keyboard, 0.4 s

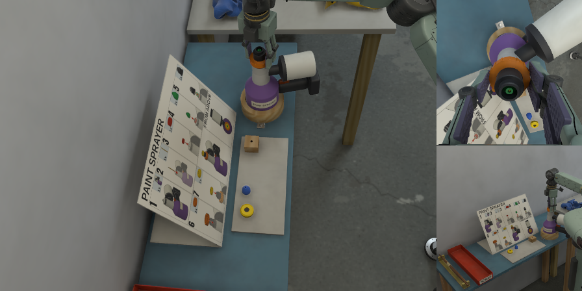R -1 912 830, 0 100 0, 88 0 -48, 53. Base. Camera 1143, -11 85 52, 99 12 0

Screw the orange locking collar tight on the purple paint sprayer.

> e10 x9
